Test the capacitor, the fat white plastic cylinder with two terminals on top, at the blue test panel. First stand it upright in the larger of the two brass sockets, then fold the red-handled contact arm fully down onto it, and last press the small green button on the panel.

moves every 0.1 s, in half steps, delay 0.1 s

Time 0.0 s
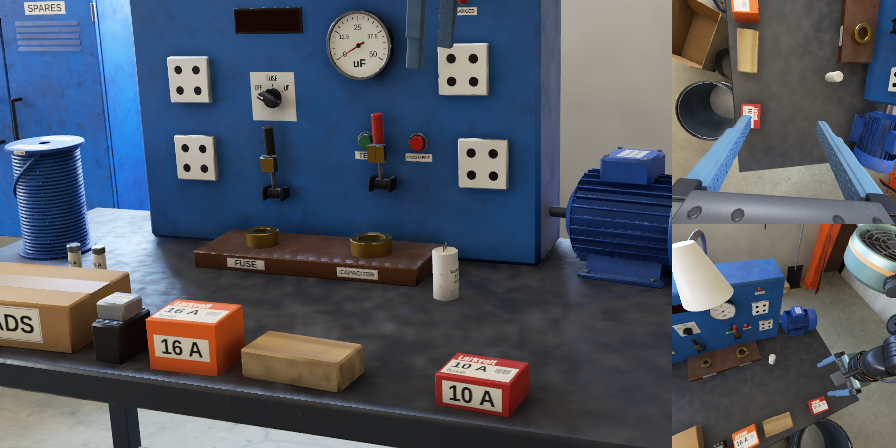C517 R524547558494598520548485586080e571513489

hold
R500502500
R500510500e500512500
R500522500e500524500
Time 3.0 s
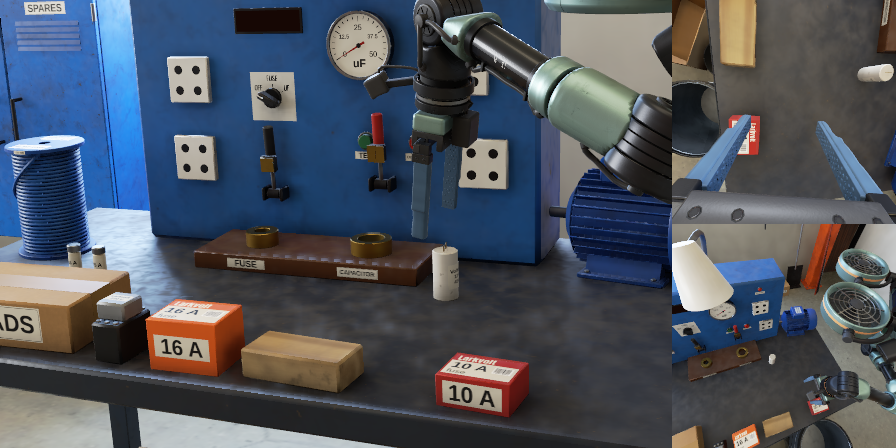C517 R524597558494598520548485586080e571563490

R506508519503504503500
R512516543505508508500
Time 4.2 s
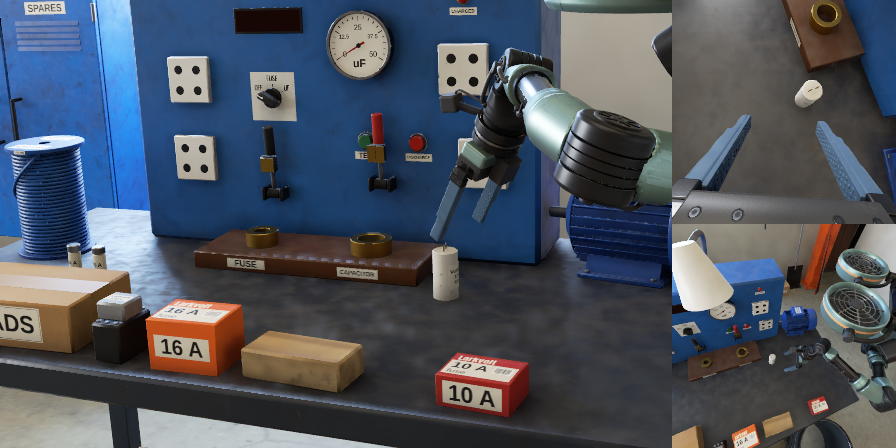C517 R537614608468586541574496567080e560568507

R514516554505508515500
R510510536504504508500
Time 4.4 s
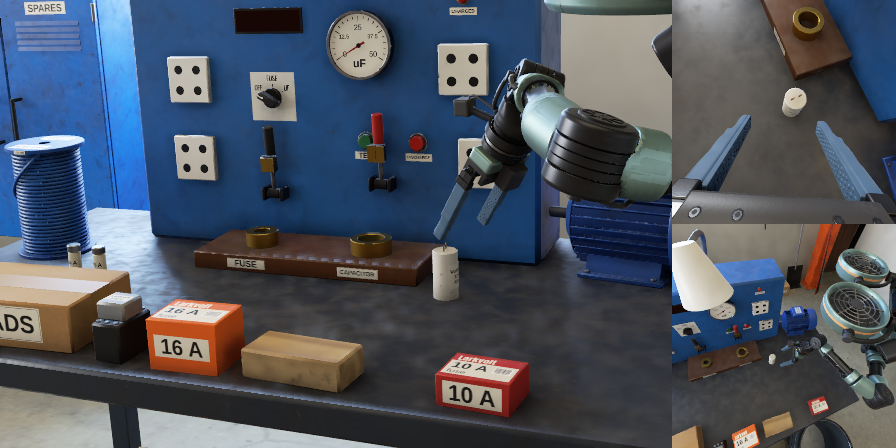C517 R539616615464583543577500564080e559568511

R505506517501502503500
R500502504
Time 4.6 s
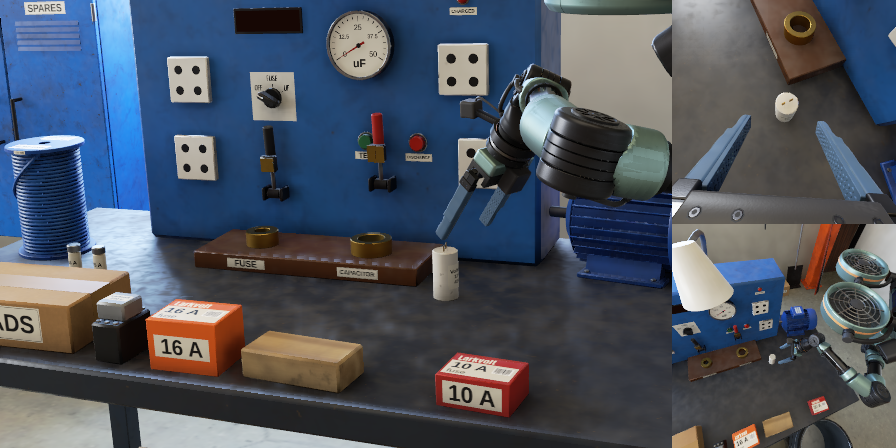C517 R540617616464582544577500564080e558568513

hold
hold
R495516509500500500496
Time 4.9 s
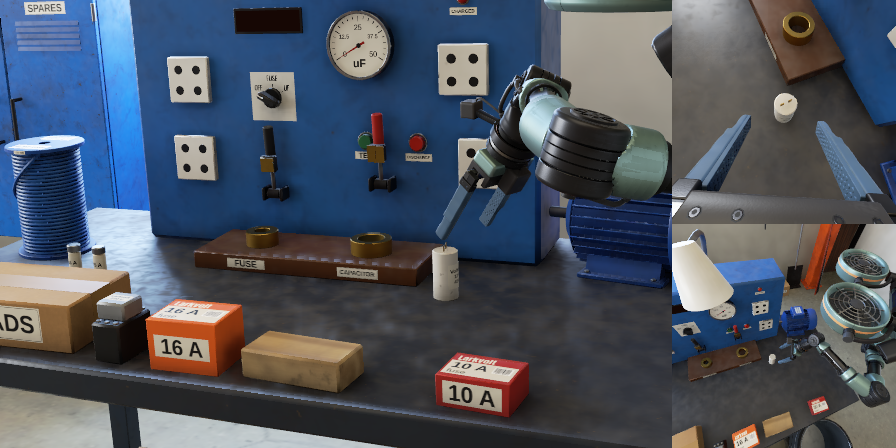C517 R540617616464582544577500564080e558568513

R487534519500500500491
R480546525
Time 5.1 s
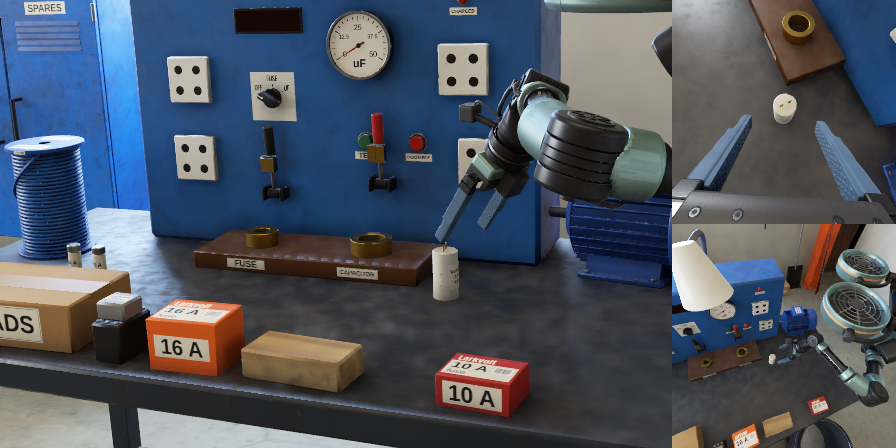C517 R538622619464582544577500564071e557570515

R479550528502500501493
R479552528
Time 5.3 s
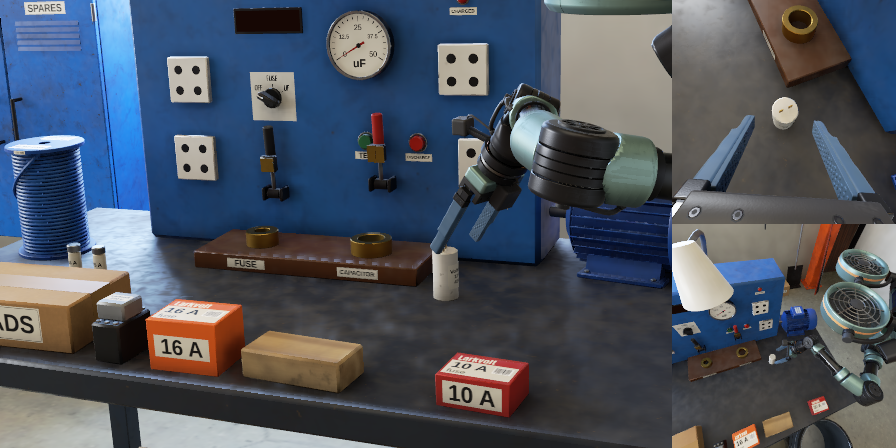C517 R535628622464582544577500564064e556573518

R480550527
R483538522
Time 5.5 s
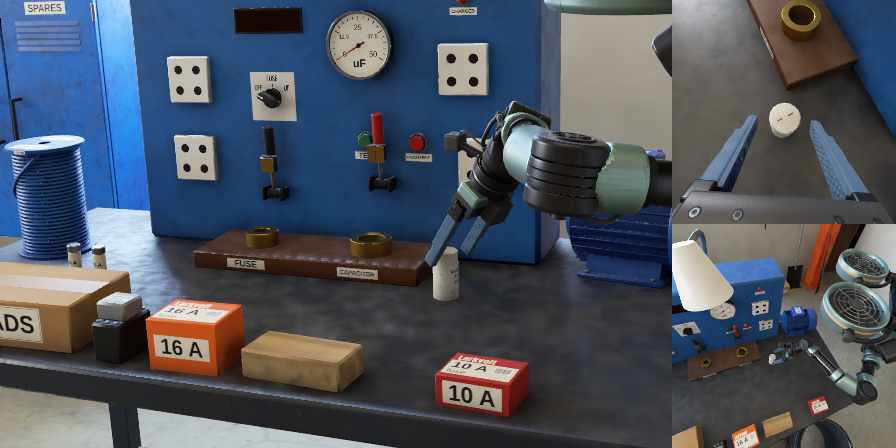C517 R533633625464582544577500564064e555577521

R488526515
R493514506
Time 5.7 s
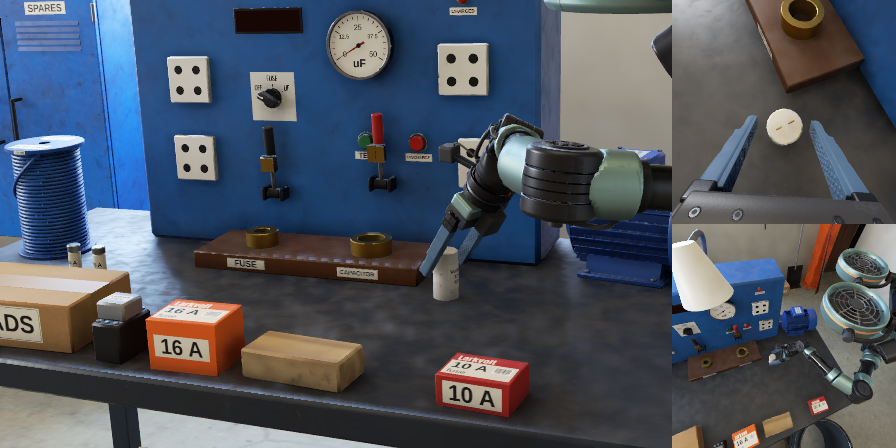C517 R532635626464582544577500564064e555578523

hold
hold
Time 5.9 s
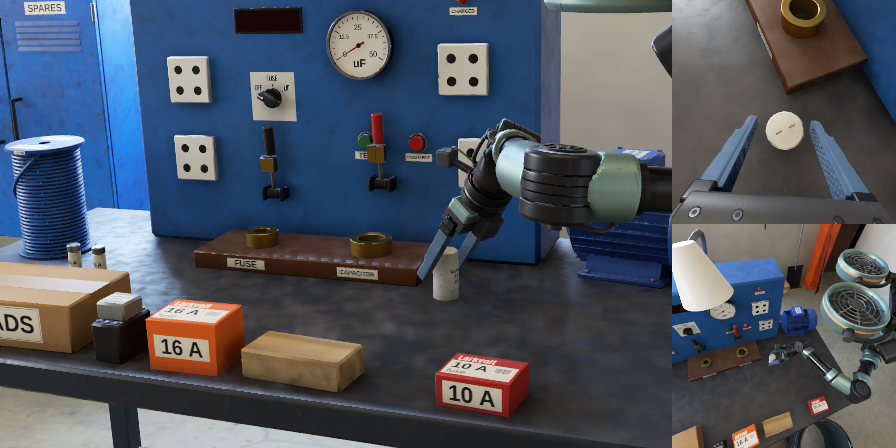C517 R532636627464582545577500564064e555579523

hold
R500500500500500500460
R500500500500500500460
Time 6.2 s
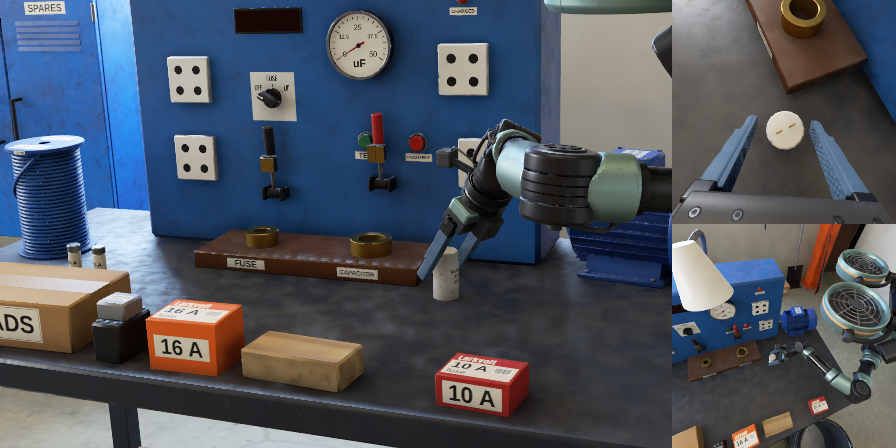C517 R532635627464582545577500564064e555579523

R500500500500500500460
R500500500500500500460
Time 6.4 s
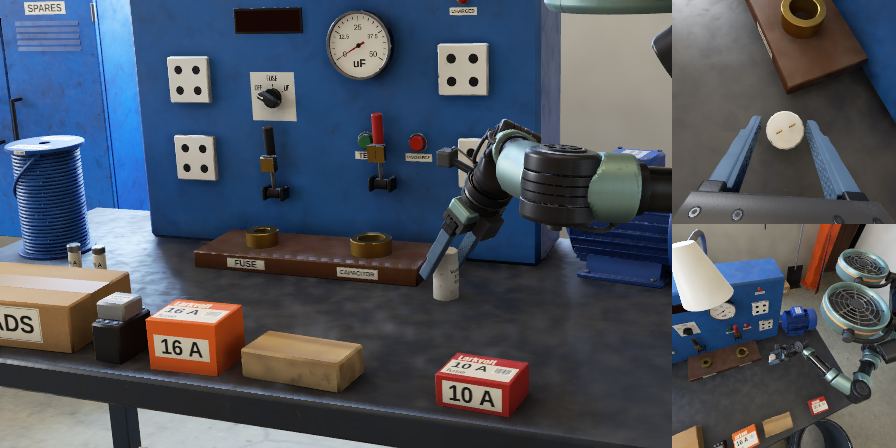C517 R532635627464582545577500564037e555579523

R500500500498500499463
hold
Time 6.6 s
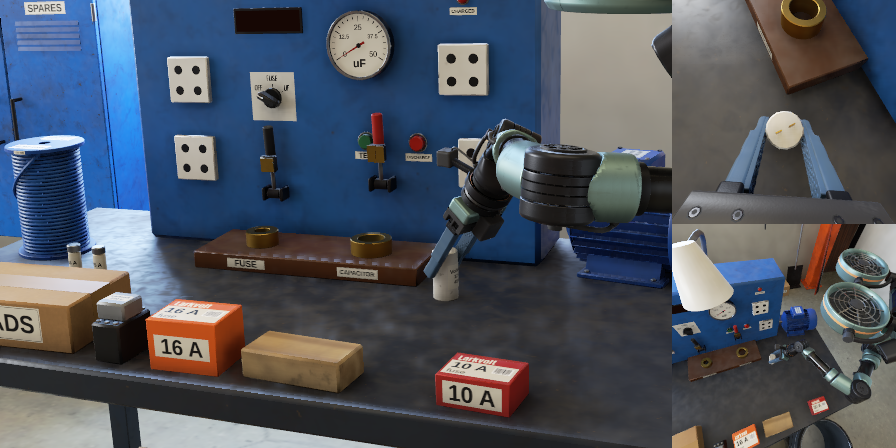C517 R532635627464582544577500564036e555579523

R500490500
R500470500
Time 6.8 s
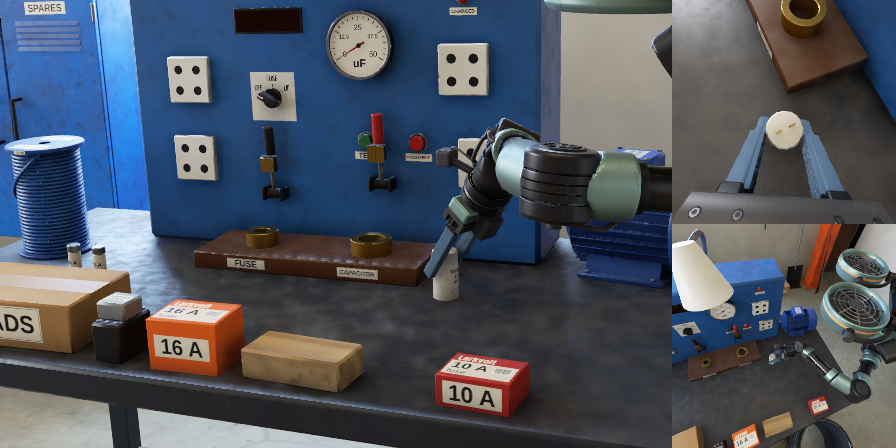C517 R532635627464582544577500564036e555578523

R499446502
R499428504
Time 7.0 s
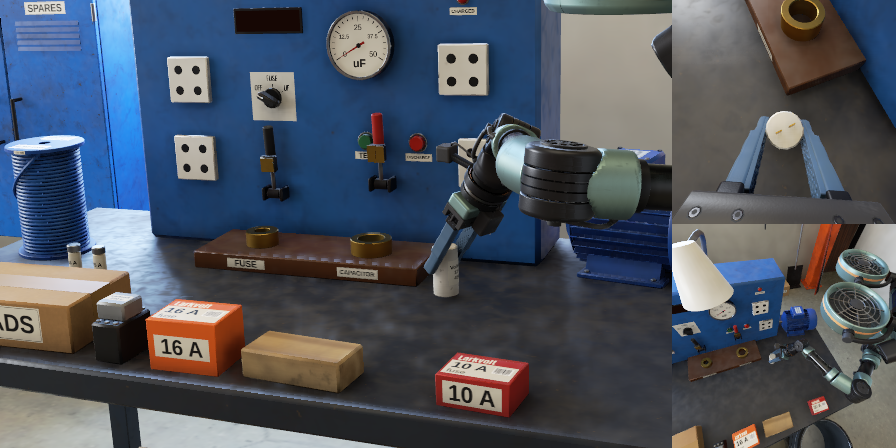C517 R532631627464582544577500564036e555575523

R487430519
R471444545
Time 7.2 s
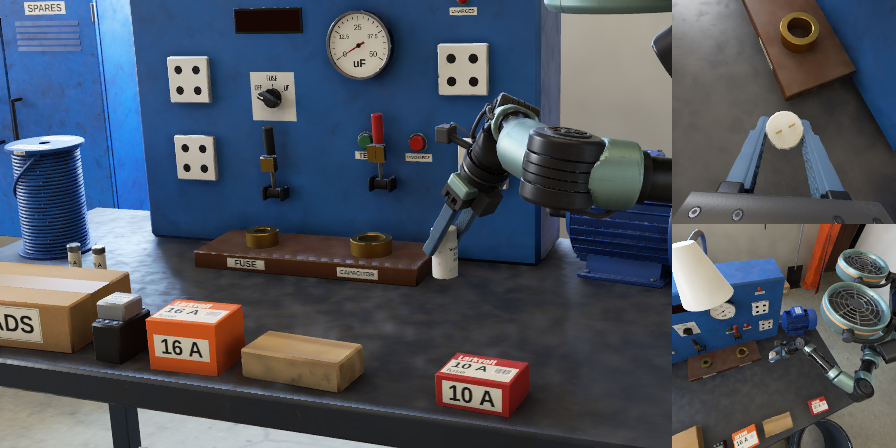C517 R531621628464582544577500564036e556572525

R457464565
R448482577
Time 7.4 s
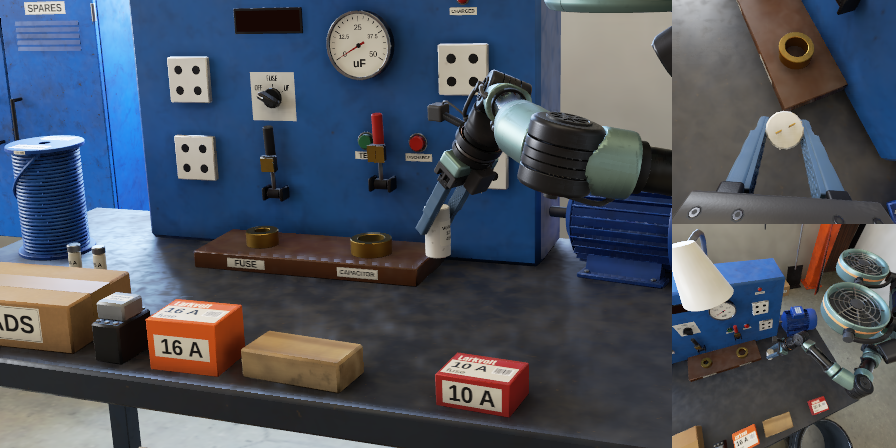C517 R526617636464583544577500564036e556571533

R446494576501500503500
R451498569
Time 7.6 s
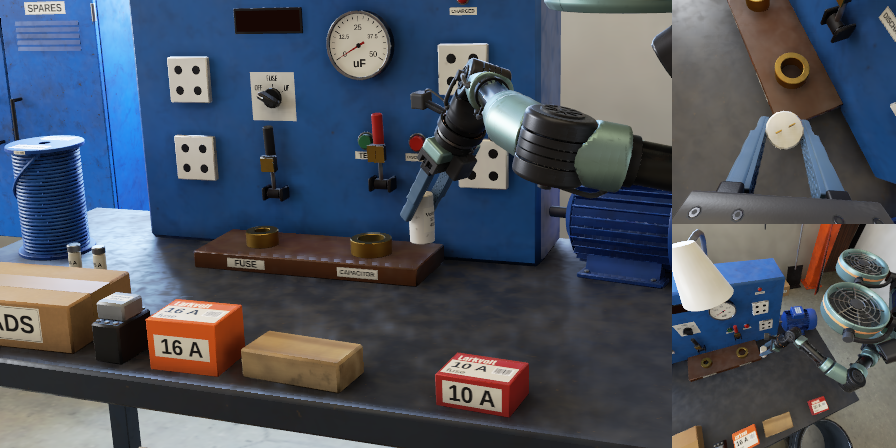C517 R521616642465583543577500563036e556572543

R462498556
R473498539
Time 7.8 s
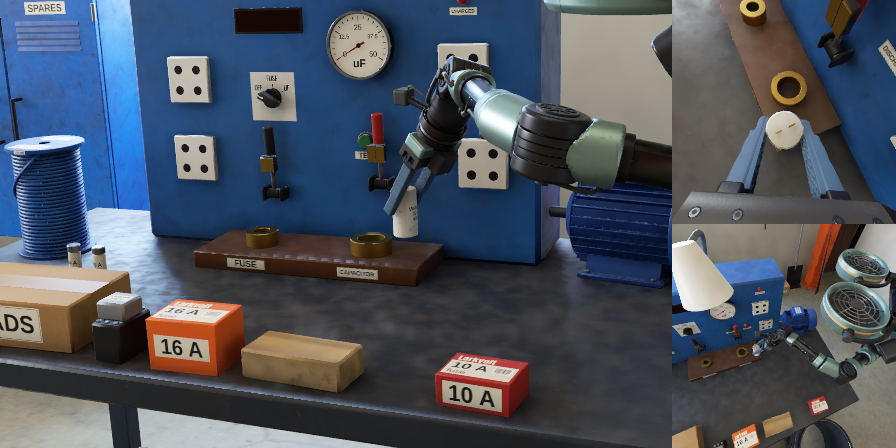C517 R516616649464583544577500563036e558573551

R483500522
R493500508
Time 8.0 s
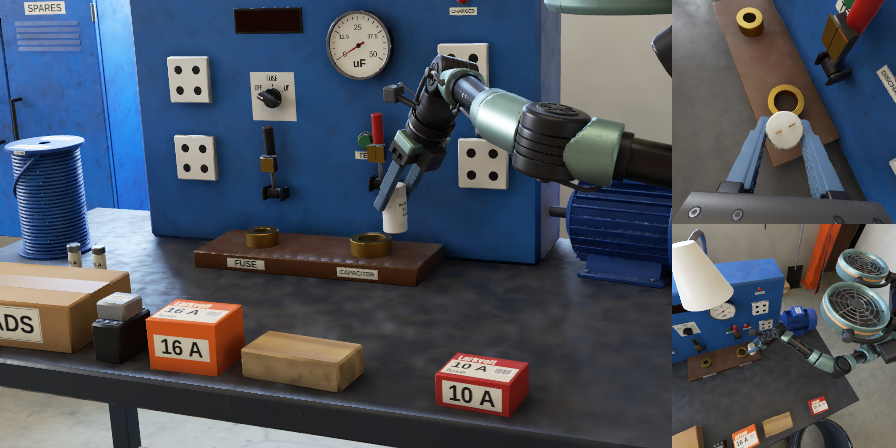C517 R514615653464582544577500563036e559573554

hold
hold
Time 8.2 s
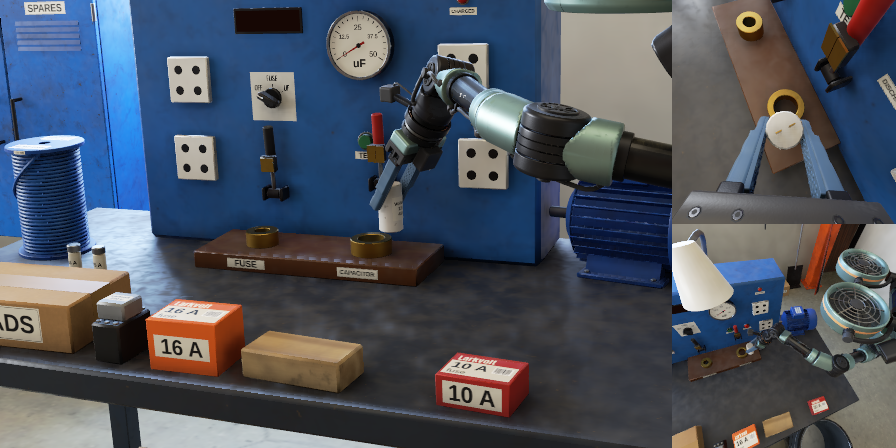C517 R513615654464582544577500563036e559573554

R488502515
R477502534
